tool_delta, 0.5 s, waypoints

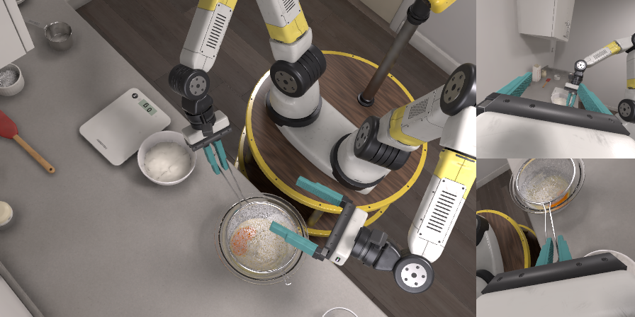R 75 1180 555, 34 85 -41, -85 8 -53, 13. L 201 924 357, -86 7 50, 50 11 86, 110. Camera 1308, 9 89 44, 99 -10 0

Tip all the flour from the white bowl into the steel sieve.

R493489417488505513511 L482502523499494498496
